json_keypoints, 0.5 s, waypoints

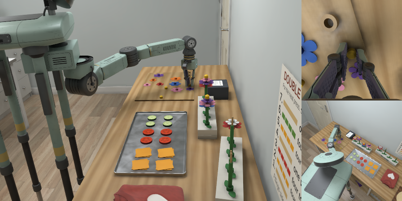R 801 379 830, 0 0 -100, 83 -56 0, 16. Base. Camera 417 -1302 1479, 8 91 -40, 99 -11 -7
{"arm": {"points": [800.5, 379.3, 950.3, 785.6, 389.3, 830.3, 815.7, 368.8, 830.3]}, "base": [0.0, 0.0, 0.000]}

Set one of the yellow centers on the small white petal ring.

{"arm": {"points": [798.9, 376.1, 973.7, 787.0, 384.1, 853.7, 811.3, 367.6, 853.8]}, "base": [0.0, -0.1, 0.000]}
